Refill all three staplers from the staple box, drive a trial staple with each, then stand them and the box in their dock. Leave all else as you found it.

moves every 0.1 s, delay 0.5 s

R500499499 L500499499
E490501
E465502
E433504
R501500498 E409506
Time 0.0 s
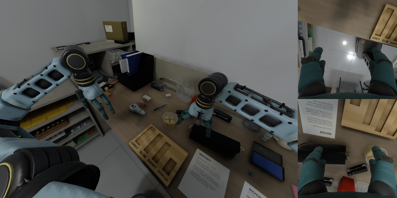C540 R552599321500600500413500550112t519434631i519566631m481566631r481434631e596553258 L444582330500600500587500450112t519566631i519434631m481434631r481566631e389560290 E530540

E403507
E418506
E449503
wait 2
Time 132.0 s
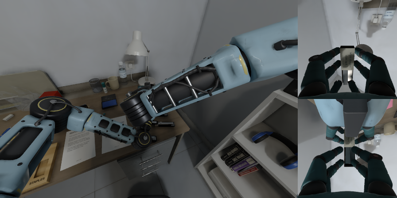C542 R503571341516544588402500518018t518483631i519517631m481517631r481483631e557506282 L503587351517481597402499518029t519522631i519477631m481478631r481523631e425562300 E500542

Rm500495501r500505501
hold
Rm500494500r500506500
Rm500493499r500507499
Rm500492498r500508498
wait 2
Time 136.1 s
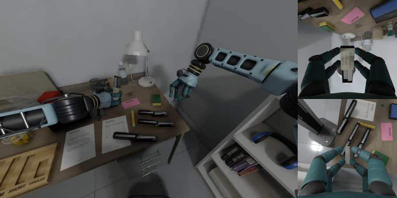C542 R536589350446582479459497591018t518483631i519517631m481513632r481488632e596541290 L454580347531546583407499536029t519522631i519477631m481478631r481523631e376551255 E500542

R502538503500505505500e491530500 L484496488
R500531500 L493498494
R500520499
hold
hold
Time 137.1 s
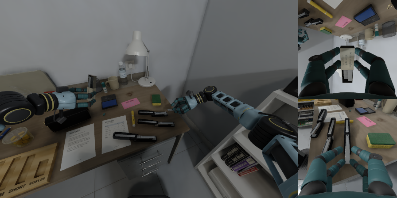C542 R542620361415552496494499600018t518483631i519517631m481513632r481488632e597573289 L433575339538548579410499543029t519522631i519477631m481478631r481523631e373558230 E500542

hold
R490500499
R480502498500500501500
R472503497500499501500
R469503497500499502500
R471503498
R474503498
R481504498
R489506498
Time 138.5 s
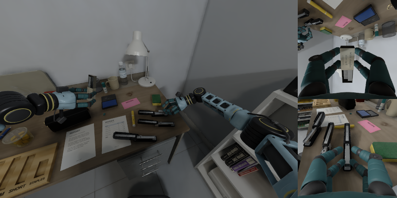C542 R527622360414550495494499600018t518483631i519517631m481513632r481488632e592576291 L433575339538548579410499543029t519522631i519477631m481478631r481523631e373558230 E500542

Rm500494498r500505498
Rm500498499r500502499
Rt500499500i500501500m500501500r500499500
Rt500496500i500504500m500503500r500497500
Rt500496500m500504500r500495500
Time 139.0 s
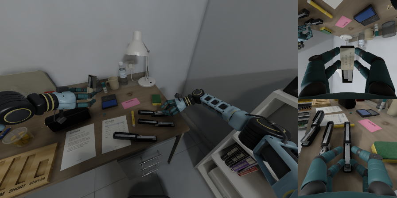C542 R526624360414550495494499600018t518483631i519517631m481513632r481488632e592577291 L433575339538548579410499543029t519522631i519477631m481478631r481523631e373558230 E500542

Rt500499500
Rr500498500
Rm500505499r500496499
Ri500499500m500504499
Rm500502499r500498499
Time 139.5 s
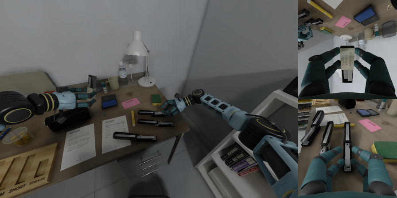C542 R526624360414550495494499600024t518480631i519520631m481516633r481484632e592577291 L433575339538548579410499543029t519522631i519477631m481478631r481523631e373558230 E500542

hold
hold
R499489499t500492500i500508500m500508500r500492500
R496479499500500498500
R486477498500500493500e503481505
R473483497500500487500
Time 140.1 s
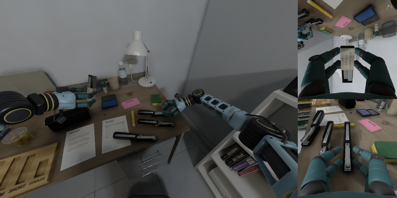C542 R526624360414550495494499600024t518480631i519520631m481520631r481480631e592577291 L433575339538548579410499543029t519522631i519477631m481478631r481523631e373558230 E500542

R462489496501500482500t500499500
R455492496501500478500
R452493496502499477500
R451493496502500476500e460470520
R452493496502500476500e451469519
R452493495502500477500
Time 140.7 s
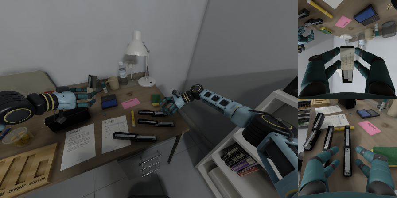C542 R520618360419559495494500600039t518472631i519528632m481528631r481472631e591570293 L433575339538548579410499543029t519522631i519477631m481478631r481523631e373558230 E500542

R454495495502500478500
R458499495501500480500
R468508497501500486500
R478517498501500492500
R487523498501500496500
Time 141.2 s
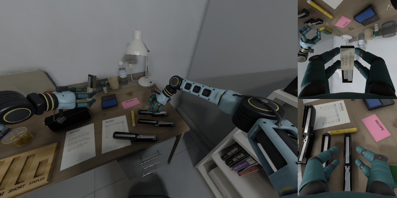C542 R500615358444583496493500600040t518472631i519528632m481528631r481472631e574557301 L433575339538548579410499543029t519522631i519477631m481478631r481523631e373558230 E500542

R492523498
R496516498
hold
hold
hold
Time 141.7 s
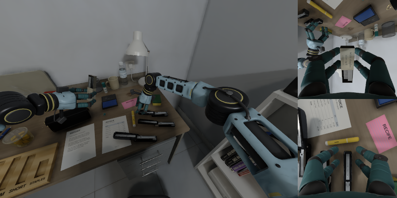C542 R485619357465594497493501600040t518472631i519528631m481528631r481472631e554557302 L433575339538548579410499543029t519522631i519477631m481478631r481523631e374558230 E500542

hold
hold
Rm500493500r500506500
Rm500495500r500505500
Rm500495500r500505500
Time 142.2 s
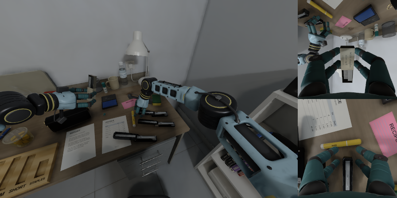C542 R483624357466594497493500600040t518472631i519528632m481528631r481472631e552559302 L433575339538548579410499543029t519522631i519477631m481478631r481523631e373558230 E500542

Rm500495500r500505500
Rm500495500r500505500
Rm500494500r500505500
Rm500494500r500505500
Rm500494499r500505500
Rm500492498r500506499
Rm500491498r500507499
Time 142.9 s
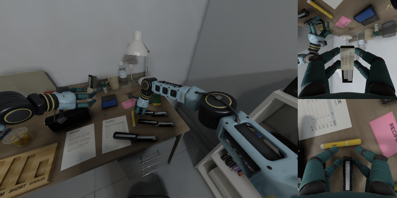C542 R483624357466594497493500600040t518472631i519528632m481521631r481478631e552559302 L433575339538548579410499543029t519522631i519477631m481478631r481523631e373558230 E500542

Rm500491497r500508498
Rr500509497
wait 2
R502496499500500502500
R502493499500500505500
R504487499500500508500
R506483499499500511500e522496501
R509478499499500514500
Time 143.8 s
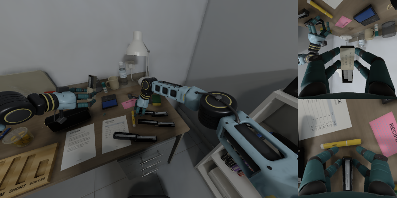C542 R483624357466594497493500600040t518472631i519528631m481518632r481481632e552559302 L433575339538548579410499543029t519522631i519477631m481478631r481523631e373558230 E500542

R512475499498500517500
R518472500499500520500
R523472501498500522500
R528474501498500523500
R532477501498500523500
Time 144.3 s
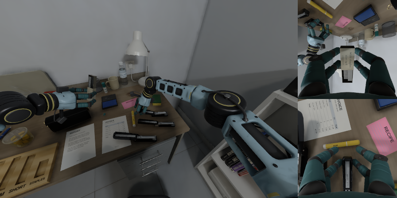C542 R485618357453588496493500600040t518472631i519528631m481519632r481481632e560557302 L433575339538548579410499543029t519522631i519477631m481478631r481523631e374558230 E500542

R534481501499500517500
R535485502e525504491
R535490501e519497494
R536495502
R536501502
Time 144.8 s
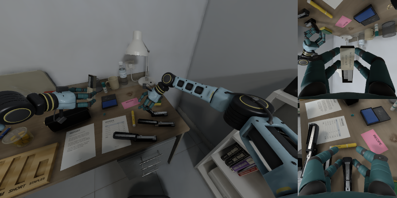C542 R494607358429570495493500600040t518472631i519528631m481519632r481481632e579561300 L433575339538548579410499543029t519522631i519477631m481478631r481523631e373558230 E500542

R536506502 L501499499
R533511501
R531516501499500500500
R527520501
R523523501
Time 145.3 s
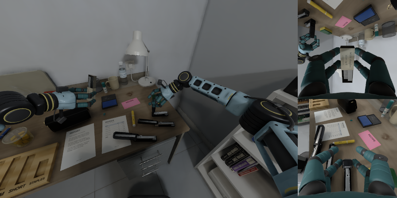C542 R509603359424564495493500600040t518472631i519528631m481519632r481481632e589562296 L433575339538548579410499543029t519522631i519477631m481478631r481523631e373558230 E500542

R518524500
R514525500
R510523500
R507520499e496506501
R504516499
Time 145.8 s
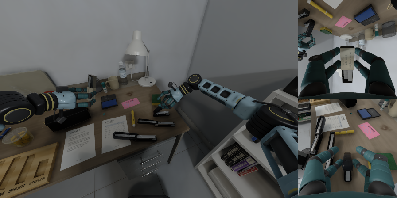C542 R522609360423564494493501600040t518472631i519528631m481519632r481481632e593566293 L433575339538548579410499543029t519522631i519477631m481478631r481523631e373558230 E500542

R502513499
R501509499
R501506499
R501503499
hold
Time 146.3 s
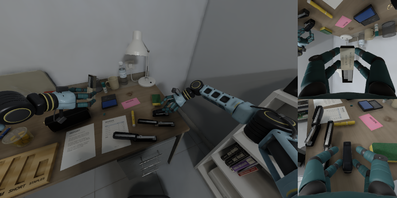C542 R526619360423564494493501600040t518472631i519528631m481519632r481481632e593569292 L433575339538548579410499543029t519522631i519477631m481478631r481523631e373558230 E500542

R500501499
hold
hold
Rm500493498r500503500
Rm500498499r500501500
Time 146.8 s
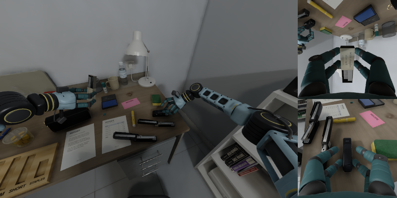C542 R527622361424564494493501600040t518472631i519528631m481519632r481481632e592571292 L433575339538548579410499543029t519522631i519477631m481478631r481523631e373558230 E500542

Rt500499500i500501500m500501500r500499500
Rt500501500i500499500m500501500
Rt500502500i500498500
R501498499
R502496499t500502500i500499500
R503492499t500501500
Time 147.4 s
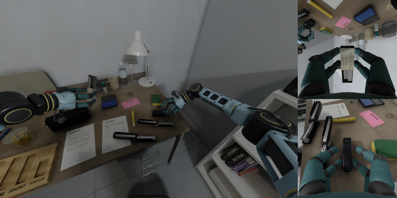C542 R526622361424564494493501600040t518472631i519528631m481520632r481479632e592571292 L433575339538548579410499543029t519522631i519477631m481478631r481523631e373558230 E500542

R504489499
R504486499
R504485499m500507500r500494500
R504488499i500499500m500506499r500494499
hold
Rr500498499
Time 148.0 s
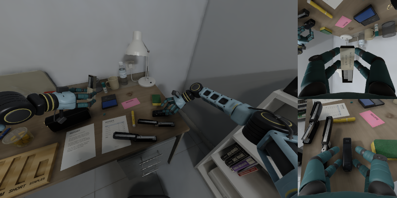C542 R527620360424564494493501600036t518474631i519527632m481520632r481480632e593570292 L433575339538548579410499543029t519522631i519477631m481478631r481523631e373558230 E500542

R500499499
hold
hold
R503486496501496498500t500495500i500505500m500505500r500495500 L510501506501499500500r500491497
R505470492502492495500 L520503513503497500500
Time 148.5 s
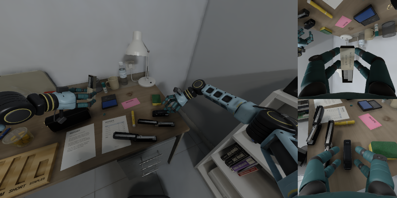C542 R528616361424564494493501600036t518474631i519526632m481526631r481474631e594568292 L433575339538548579410499543029t519522631i519477631m481478631r481523631e373558230 E500542

R505453486503485491500e500469505 L530506519504496499500
R503444479504478487500 L536508520505496499500
R501437474505474484500 L541509518505496498500
R500434472506472483500 L544509515506496498500
R500434471507471483500 L547509511506496498500
R501434471509471484500e484459504 L549509507506496498500e520491553
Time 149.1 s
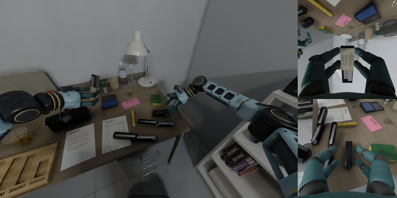C542 R529608358428568489485499599044t518470631i519530631m481530631r481470631e595563292 L438576343536546581409498541029t519522631i519477631m481478631r481523630e373556237 E500542

R501434471510471485500e484457500 L550510503506496498500
R499435471511471486500 L550509499506495498500
R488438474514469486500 L548509494505495498500
R475443479516467486500e463459500 L547507490505496498500
R457456489517467488500e449460501 L544506486505496498500
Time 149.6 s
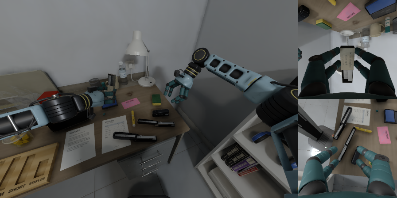C542 R530578346457586473443498582045t518469631i519531631m481531631r481469631e591546294 L459581350531539587406498534029t519522631i519477631m481478631r481523630e377551258 E500542

R444471498517469490500e438468503 L540506484506496498500
R438483504516472492500e434479502 L536504482506496498500
R441491507515475493500 L534504482506496498500
R456503509511482495500 L536504486505496498500
R474514509508489498500 L538505493505496499500
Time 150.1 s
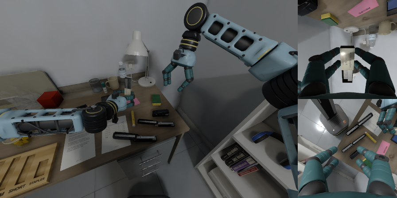C542 R523556338485597479414497551045t518469631i519531631m481531631r481469631e579528294 L477584348526532591404498528029t519522631i519477631m481478631r481523630e390552279 E500542

R490522510504495500500 L537505498504496499500e545510524
R499523509 L532505500504497499500e539507518
R501516505 L521503499e524505510
R500508501
R500502499
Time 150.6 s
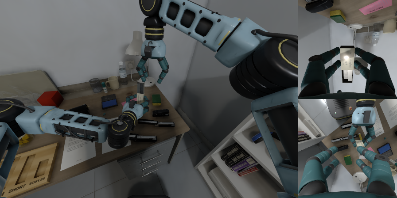C542 R502553341500600495402501519045t518469631i519531631m481531631r481469631e556523294 L493586342521523595402498522029t519522631i519477631m481478631r481523630e408557293 E500542

hold
hold
hold
hold
hold
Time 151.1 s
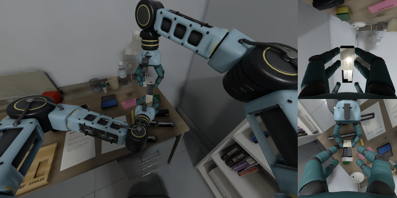C542 R501560344499600497402500518045t518469631i519531631m481531631r481469631e556526296 L501588342518520596402499519029t519522631i519477631m481478631r481523630e417559298 E500542

hold
hold
R500499498
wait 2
R501504498
R501509498
R501511499
R501510499
R501506499
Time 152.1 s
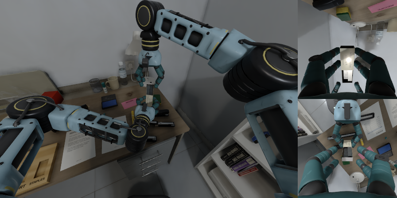C542 R501560344499600497402499518045t518469631i519531631m481531631r481469631e556526296 L501588342518520596402498519029t519522631i519477631m481478631r481523630e417559298 E500542

R500503499499501500500
hold
hold
hold
Rm500494500r500506500
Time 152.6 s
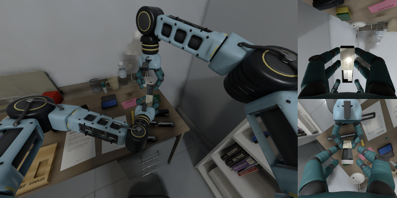C542 R501564344499600497402500518045t518469631i519531631m481531631r481469631e558527296 L501588342518520596402498519029t519522631i519477631m481478631r481523630e417559298 E500542

Rm500495501r500505501
Rm500495501r500505501
Rm500495500r500505500
Rm500494500r500506500
Rm500494500r500506500
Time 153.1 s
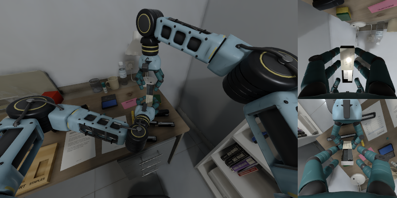C542 R501564344499600496402500519045t518469631i519531631m481530631r481470631e558528297 L501588342518520596402498519029t519522631i519477631m481478631r481523630e417559298 E500542

Rm500494500r500506500
Rm500493499r500507499
Rm500491498r500509498
hold
hold
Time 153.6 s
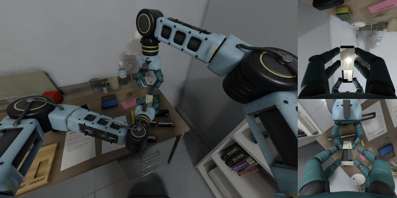C542 R501564344499600496402500519045t518469631i519531631m481522632r481478632e558528297 L501588342518520596402498519029t519522631i519477631m481478631r481523630e417559298 E500542

R501497499
R501495499
R501495499
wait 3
R500497499m500498499r500502499
R500495499501500500500m500501500r500501500
R501491500502500500500t500503500i500497500m500499500r500501500
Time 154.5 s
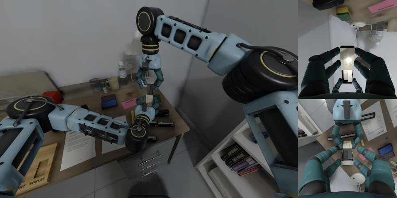C542 R501563344499600496402500519045t518469631i519531631m481522632r481478632e557527296 L501587342518520596402498519029t519522631i519477631m481478631r481522630e417559298 E500542

R501489500504500499500t500504500m500499500r500501500
R501489500508500498500i500497500
R500490499510500498500i500498500m500506499r500494499
R500494499508499499500m500505499r500495499
hold
R501499499502500500500
hold
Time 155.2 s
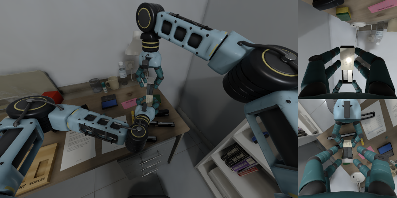C542 R502560344500600499402500519040t518472631i519529632m481522632r481478632e557525296 L501588342518520596402498519029t519522631i519477631m481478631r481523630e417559298 E500542

hold
Rm500499500r500501500
R500500498504500499500t500505500i500494500m500494500r500506500e502496498
R500502498511500498500e510492495
R500505497520500496500t500505500i500494500m500494500r500506500
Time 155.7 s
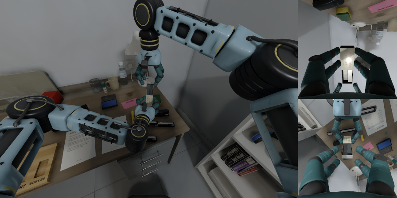C542 R502558345501600507402500518038t518473631i519527632m481527631r481473631e559524295 L501588342518520596402498519029t519522631i519477631m481478631r481523630e417559298 E500542

R501506497527500495500t500505500i500494500m500494500r500506500
R501508496531500495500t500502500i500497499m500497499r500503499
R500508496532500495500t500506498i500489497m500490497r500510497
R500508496530500495500t500503499i500495498m500495498r500505498
R499507497524500495500t500507498i500488496m500489496r500512496 L500500499500499500500
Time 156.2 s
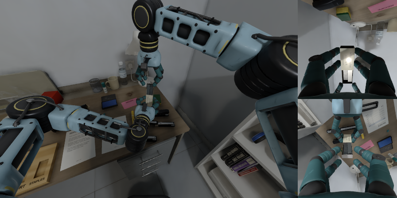C542 R502559345505597523402500519026t518479631i519521632m481521631r481479631e562521293 L501587342518520596402498519029t519522631i519477631m481478631r481523630e417559298 E500542

R499504498516500497500t500501500i500498500m500499500r500501500
Rt500498501i500505502m500505502r500495502
R501500499503499500500
R501500499501500500500t500498501
Re499497499
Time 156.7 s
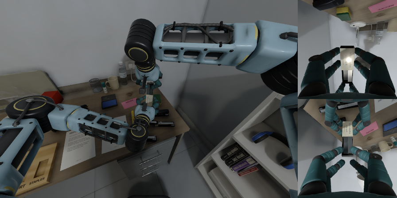C542 R502562345511580560402500519011t518485630i519512629m481512629r481488629e569516290 L501587342518520596402498519029t519522631i519477631m481478631r481523630e417559298 E500542

hold
hold
hold
hold
R500501498
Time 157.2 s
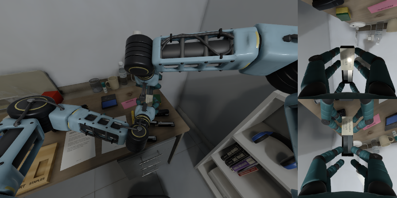C542 R502563345512575565402499519018t518483631i519517631m481517631r481484631e569516289 L501588342518520596402498518029t519522631i519477631m481478631r481523630e417560298 E500542

R500504498500499500500
R500505498
R500505498500499499500
R500504498
hold
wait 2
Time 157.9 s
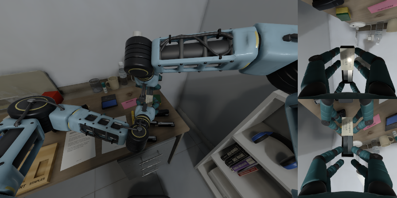C542 R502564345511575565402500518018t518483631i519517631m481517631r481483631e569516289 L501588342518520596402498518029t519522631i519477631m481478631r481523630e418560298 E500542

R500496494
R499494489
R496498485
R494506483
R492512485
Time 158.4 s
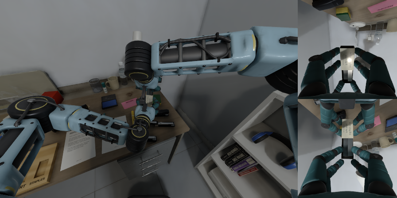C542 R501565345512575565402500517018t518483631i519517631m481517631r481483631e569516290 L501588342518520596402498518029t519522631i519477631m481478631r481523630e418560298 E500542

R493515489
R495512494
hold
hold
hold
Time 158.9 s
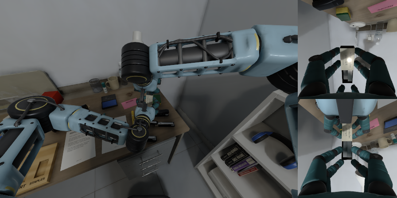C542 R500566339512575566402500517018t518483631i519517631m481517631r481483631e568515289 L501588342518520596402498518029t519522631i519477631m481478631r481523630e418560298 E500542

hold
Li499509497r499492498
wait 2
R501500500503500501500 L501500501502500500500
R501501502506500500500 L501500502505500499500
R501502503510500499500 L502501505509501498500
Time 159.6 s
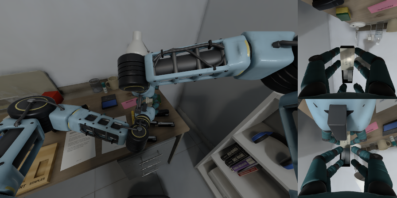C542 R498569338512575565402500517018t518483631i519517631m481517631r481483631e566516290 L501588342518520596402498518029t519522631i519477631m481478631r481523630e418560298 E500542

R501503504513500498500 L502501507513501498500
R501504503514500498500e491495497 L502501509515500497500
R501503503515500498500 L502500509516500497500
R501503502515500498500 L502499509515500497500
R501502501514500498500 L502499508513500498500
